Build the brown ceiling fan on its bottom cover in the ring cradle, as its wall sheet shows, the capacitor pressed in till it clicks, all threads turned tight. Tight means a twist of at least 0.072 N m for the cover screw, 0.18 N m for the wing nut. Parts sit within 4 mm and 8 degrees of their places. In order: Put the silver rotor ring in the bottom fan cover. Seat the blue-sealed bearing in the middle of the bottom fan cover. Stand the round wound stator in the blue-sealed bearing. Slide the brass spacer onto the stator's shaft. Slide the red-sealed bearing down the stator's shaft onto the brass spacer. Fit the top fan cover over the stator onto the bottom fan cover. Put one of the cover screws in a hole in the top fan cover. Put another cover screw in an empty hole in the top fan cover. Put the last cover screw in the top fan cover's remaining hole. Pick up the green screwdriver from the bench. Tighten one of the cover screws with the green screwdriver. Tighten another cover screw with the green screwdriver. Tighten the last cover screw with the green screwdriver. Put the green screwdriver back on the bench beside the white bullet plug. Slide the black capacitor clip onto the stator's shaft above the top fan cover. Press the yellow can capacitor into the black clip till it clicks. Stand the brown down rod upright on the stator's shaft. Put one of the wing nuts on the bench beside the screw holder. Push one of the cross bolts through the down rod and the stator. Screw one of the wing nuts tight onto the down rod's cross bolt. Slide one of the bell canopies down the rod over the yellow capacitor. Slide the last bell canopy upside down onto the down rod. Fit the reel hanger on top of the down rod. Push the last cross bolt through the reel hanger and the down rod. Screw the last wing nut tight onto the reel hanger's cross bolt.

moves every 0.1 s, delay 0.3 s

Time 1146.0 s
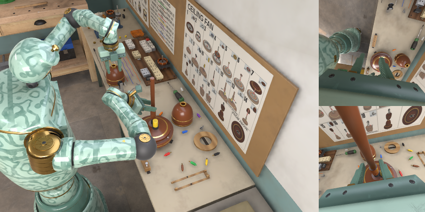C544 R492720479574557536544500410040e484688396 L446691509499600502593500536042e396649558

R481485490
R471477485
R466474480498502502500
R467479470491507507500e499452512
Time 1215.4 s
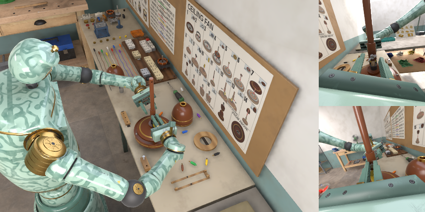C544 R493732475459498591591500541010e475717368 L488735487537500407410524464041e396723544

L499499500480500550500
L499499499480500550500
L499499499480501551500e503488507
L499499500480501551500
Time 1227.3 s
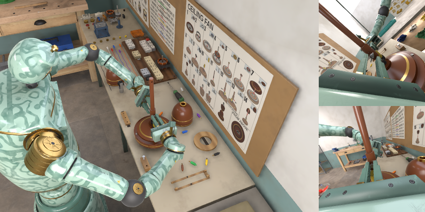C544 R493732475459498591591500541010e475717368 L488734487537500407454587482008e409693552

hold
L499500500504500489500
L499499500512500470500
L499499500517500455500
L499499500519500450500
L499499499520500449500
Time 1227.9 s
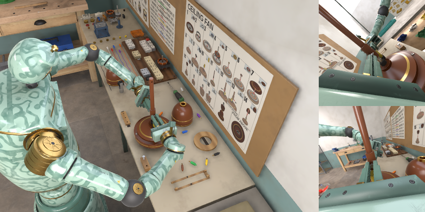C544 R493732475459498591591500541010e475717368 L488734487537500407464592486002e408695552

L499499499520500449500
L499499499520500449500
L499499500520500450500
L499500500520500450500
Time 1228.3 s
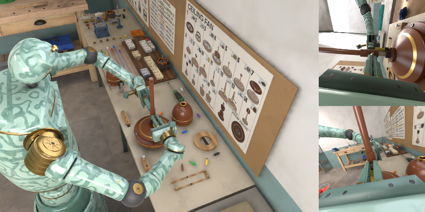C544 R493732475459498591591500541010e475717368 L488734487537500407525596510002e406699552

L499500500520500449500e495510499
L499500499519499449500
L499500499519499449500
L499500499520500449500
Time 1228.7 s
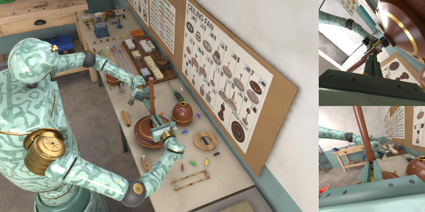C544 R493732475459498591591500541010e475717368 L488734487537501407581549532002e403704552

L499500499520500449500
L500500499519500450500
L500500499519500450500
L500500500519500449500
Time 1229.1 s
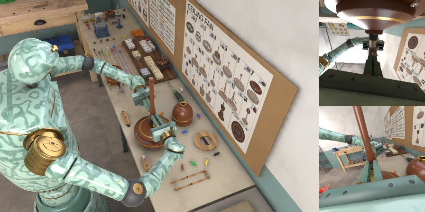C544 R493732475459498591591500541010e475717368 L487734487537500407589472535002e400709551

L499500499520500449500
L500500499520500449500e497509496
L500500499519500449500
L500500500519500449500
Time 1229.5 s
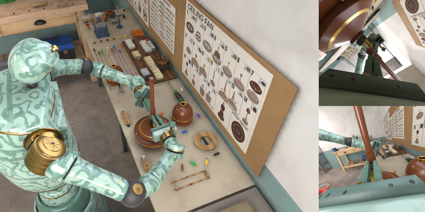C544 R493732475459498591591500541010e475717368 L487734487537501407545413517002e398714549

L500500500519500449500
L500499500520500449500
L500499500520500449500
L500499500520500449500
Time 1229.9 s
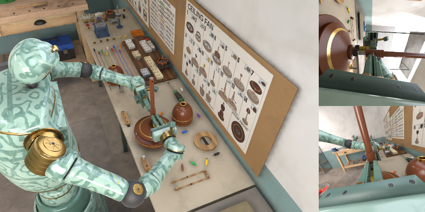C544 R493732475459498591591500541010e475717368 L487734487537500407475404489002e397718547

L501499500519500449500
L501499500519500449500e500506495
L501499500519500449500
L500499500519500449500
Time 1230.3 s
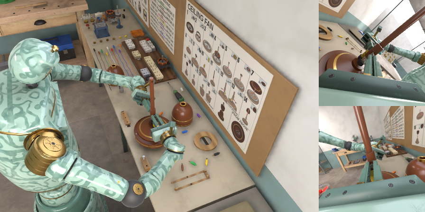C544 R493732475459498591591500541010e475717368 L487735487537501407419452467002e396722545

L500498499519500449500
L500498499520499449500
L500498499519500449500
L500498500515500460500e500508491
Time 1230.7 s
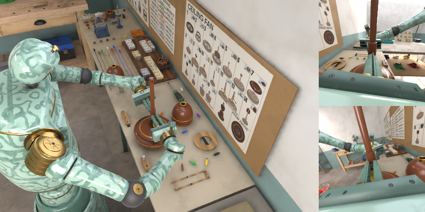C544 R493732475459498591591500541010e475717368 L488735487537501407411528465002e396725543

L500499500508500479500
hold
hold
hold
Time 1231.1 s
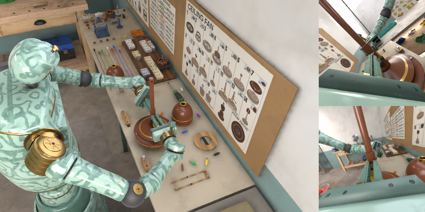C544 R493732475459498591591500541010e475717368 L488734487537501407451585481002e396728540

L499499500499500500539
hold
L500499499500500500500
L500500499
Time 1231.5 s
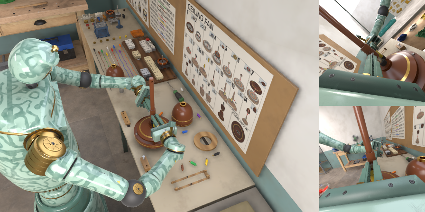C544 R493732475459498591591500541010e475717368 L488734487537501407455588483002e395728539

hold
hold
L499499500496500511500
L499500500488500530500
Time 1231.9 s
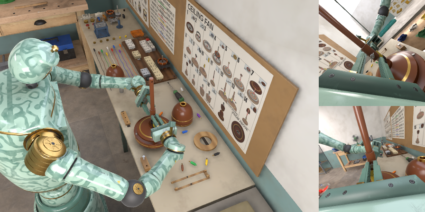C544 R493732475459498591591500541010e475717368 L488734487537500407455588482041e396728539

L499500500482500545500
L499500500480500550500
L499500500480500550500
L499500500480501550500
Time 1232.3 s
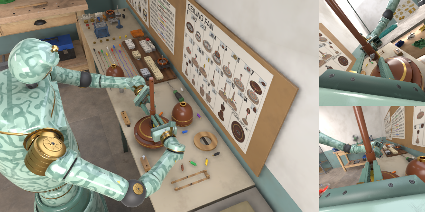C544 R493732475459498591591500541010e475717368 L488734487537500407433570473041e395728540

L499499500480501551500
L499499500480500551500
L498500499480500551500
L498499500480500550500
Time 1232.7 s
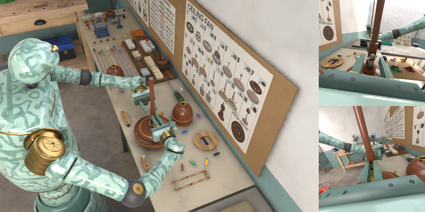C544 R493732475459498591591500541010e475717368 L488734487537500407408489463041e396725542

L499499500481500550500
L499499500481500550500
L499499500480500551500
L499499500480500551500
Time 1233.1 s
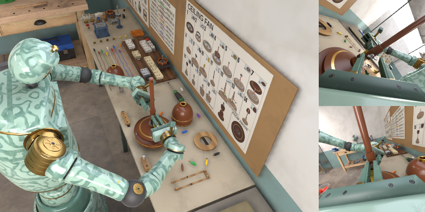C544 R493732475459498591591500541010e475717368 L487734487537500407435428474041e396723544

L500498500480501550500
L500499500480501550500
L500499500480500551500
L499499500481500551500e503487507
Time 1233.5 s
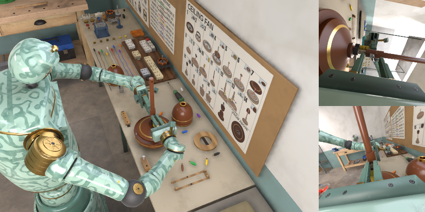C544 R493732475459498591591500541010e475717368 L487734487537500407501400500041e396720546

L499499500481500550500
L500499500480500550500
L500500500480500551500
L500499500480501551500
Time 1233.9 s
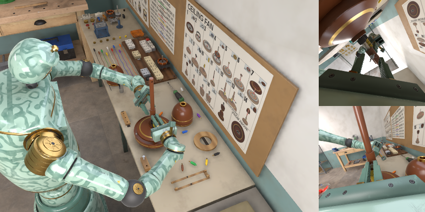C544 R493732475459498591591500541010e475717368 L487734487537500407567430526041e398716549

L500499500480501550500
L500500501480500550500
L500500501481500550500
L500499500481501550500
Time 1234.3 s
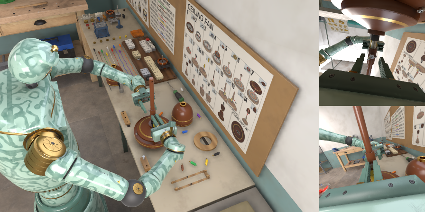C544 R493732475459498591591500541010e475717368 L488734487537500407593502537041e399711550

L500500500480501551500e509485502
L500500500480500551500
L500500500480500550500
L500500500480500550500
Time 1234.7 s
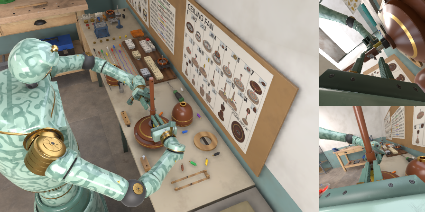C544 R493732475459498591591500541010e475717368 L488734487537500407565572526041e402707552

L499500500480500550500
L499500500481501550500
L499500499485501539500
L500500499492500520500
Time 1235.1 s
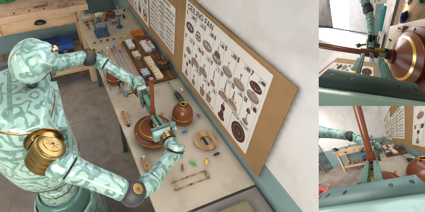C544 R493732475459498591591500541010e475717368 L488734488537500407498600499041e405701552

hold
hold
hold
L499499500500500500460
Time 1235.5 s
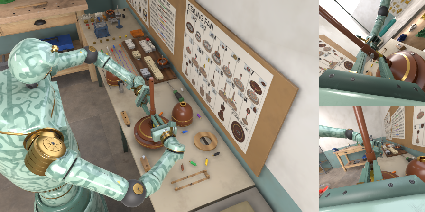C544 R493732475459498591591500541010e475717368 L488734487537500407455588482041e407697552

hold
hold
L500500500
hold
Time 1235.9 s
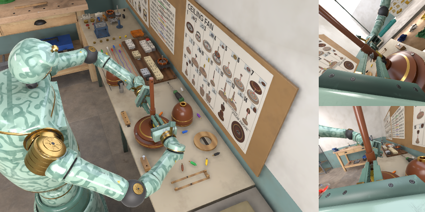C544 R493732475459498591591500541010e475717368 L488734487537500407455588482011e407697552

hold
L500500500505500489500
L500499500512500469500
L500499500518500455500
L500499500520499450500
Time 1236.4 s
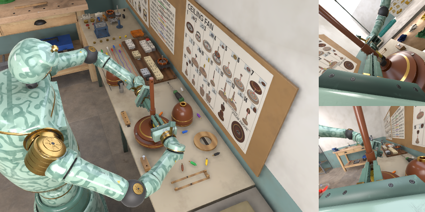C544 R493732475459498591591500541010e475717368 L488734487537500407456588483002e407697552

L499499500520499449500
L499499500520500449500
L500499500519500449500
L500499499519500449500
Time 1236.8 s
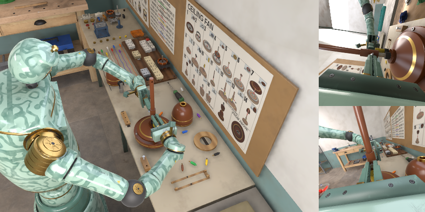C544 R493732475459498591591500541010e475717368 L488734487537501407518598508002e405701552

L499499499519499449500
L499499499520499449500
L499499500520499450500
L499499500519500450500e496509498
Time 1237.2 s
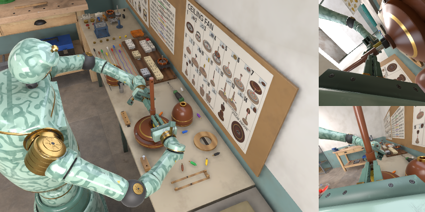C544 R493732475459498591591500541010e475717368 L488734487537500407582547533002e401708551

L499499499519500449500
L499499499519500449500
L499499499519500449500
L499499499519500449500
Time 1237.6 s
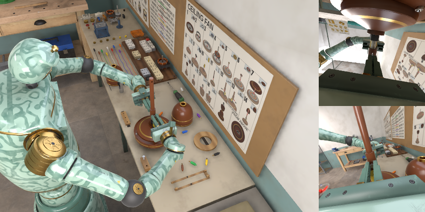C544 R493732475459498591591500541010e475717368 L488734487537501407591481536002e400711551

L499500499519500449500
L499500499519500449500
L500500499519500449500
L500500499520500449500
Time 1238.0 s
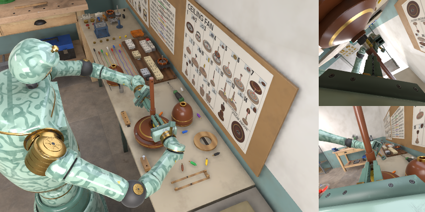C544 R493732475459498591591500541010e475717368 L487734487537501407552417520002e398716549

L500500500520500449500
L500500500520501449500
L500500500520501449500
L500500500520500449500
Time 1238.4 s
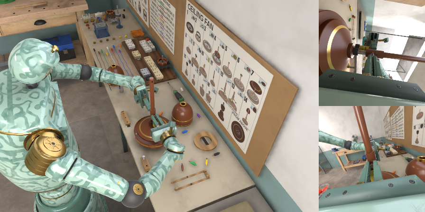C544 R493732475459498591591500541010e475717368 L487734487538501407482402492002e396720546

L500500500519500449500
L500500500520500449500e500504495
L501499500520500449500
L501499500520499449500
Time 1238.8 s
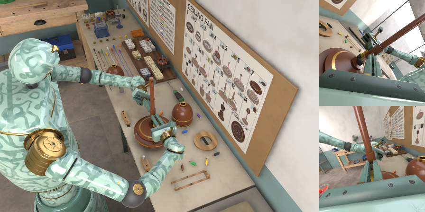C544 R493732475459498591591500541010e475717368 L487734487537501407423445469002e396724544

L500499500519499449500
L500499500519500449500
L501499500520500449500
L500499500520500449500
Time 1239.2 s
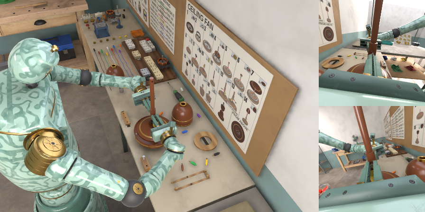C544 R493732475459498591591500541010e475717368 L488735487537501407409520464002e396726541

L500499500515500460500e499509492
L500499500508500480500
L500499500502500494500
hold
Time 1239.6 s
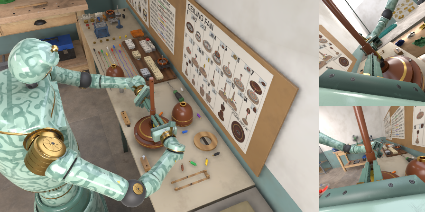C544 R493732475459498591591500541010e475717368 L488734487537500407448583480002e395728539

hold
hold
hold
hold
hold
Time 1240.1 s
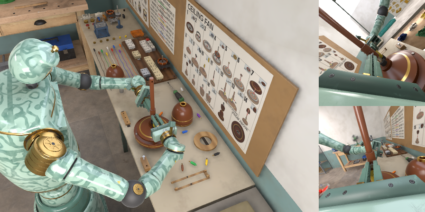C544 R493732475459498591591500541010e475717368 L488734487537500407457589483002e395730538

hold
L500498500500500500539
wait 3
L499500499
hold
L499500500495500511500
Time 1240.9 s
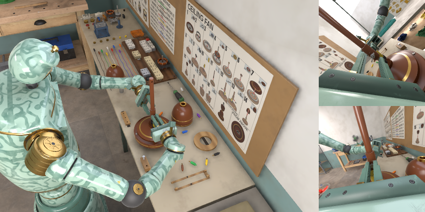C544 R493732475459498591591500541010e475717368 L488734487537500407457589483041e396730538

L499500500488500530500
L499500500483500545500
L499500499481500550500
L499500500480500551500
L499500500480500551500
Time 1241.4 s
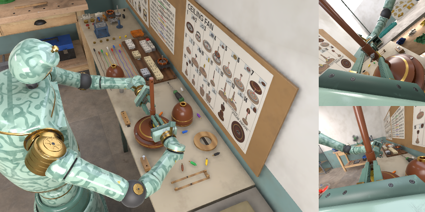C544 R493732475459498591591500541010e475717368 L488734487537500407441577476041e395730538

L499499500480500550500
L498499499480500550500
L498500500480500551500
L499499500480500551500
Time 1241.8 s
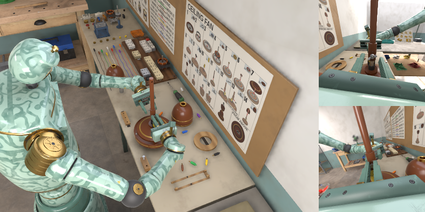C544 R493732475459498591591500541010e475717368 L488734487537500407408510463041e395728540

L499499500480500550500
L499499499480500550500
L499499500480501550500
L499499500480501551500
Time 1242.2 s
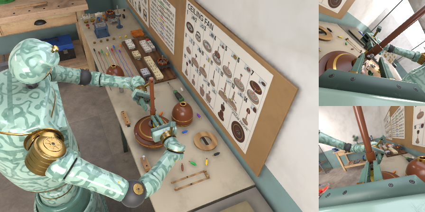C544 R493732475459498591591500541010e475717368 L488734487537500407434429474041e395725543

L499499500481500551500
L500498500481500550500
L500499500480500550500
L500499500480500551500
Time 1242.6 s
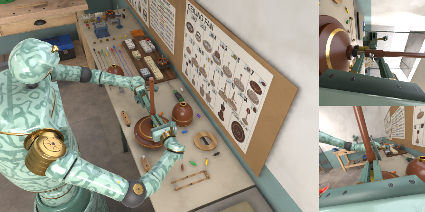C544 R493732475459498591591500541010e475717368 L487734487537500407500400500041e396722545

L499499500480501551500
L500498500480501550500
L500499500480500550500
L500500500481500551500
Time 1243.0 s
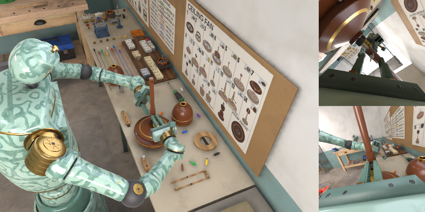C544 R493732475459498591591500541010e475717368 L487734487537500407559423524041e397719547

L500500500481501551500
L500500500480501550500
L500499500480500550500
L500500500480500550500
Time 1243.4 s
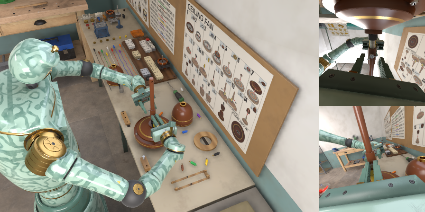C544 R493732475459498591591500541010e475717368 L488734487537500407592490537041e398715549

L500500500480500551500
L500500500480501551500
L500500500481501550500
L500500500481500550500
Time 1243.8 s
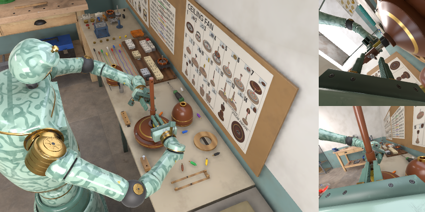C544 R493732475459498591591500541010e475717368 L488734487537500407572563529041e400711551

L499500500480500550500
L499500500480500550500
L499501500485500540500
L500499500492500520500
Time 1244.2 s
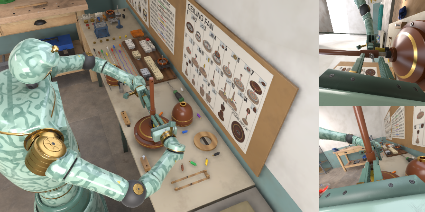C544 R493732475459498591591500541010e475717368 L488734487537500407500600500041e403705552

hold
hold
L499500499
L499500499500500500460
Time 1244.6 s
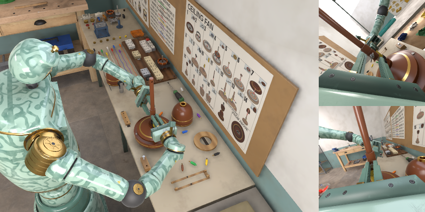C544 R493732475459498591591500541010e475717368 L488734487537500407457589483041e404702552

hold
hold
hold
hold
hold
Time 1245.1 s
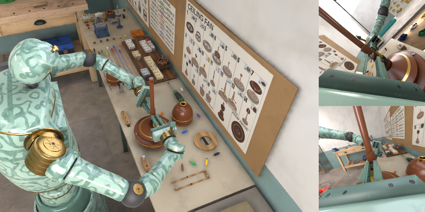C544 R493732475459498591591500541010e475717368 L488734487537500407457588482008e404703552

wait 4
L500499500509500479500
L500499500517500457500
L500499500521500447500
L500498500521500446500
L499498500521500446500
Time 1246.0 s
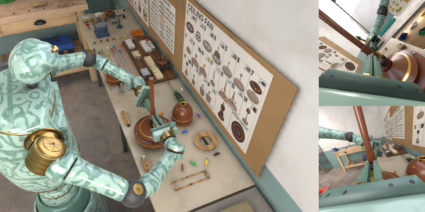C544 R493732475459498591591500541010e475717368 L488734487537500407466593487002e404703552

L499498500520499446500
L499498500520499446500
L499498500520500446500
L499498500520500446500
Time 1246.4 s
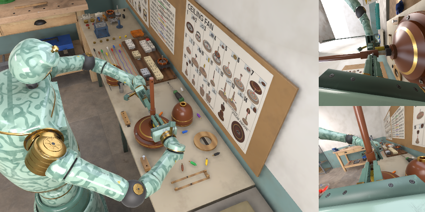C544 R493732475459498591591500541010e475717368 L488734487537501407541590517002e401708551

L499498500520499446500
L499498500520499446500
L499498500520500446500
L499499499520500446500
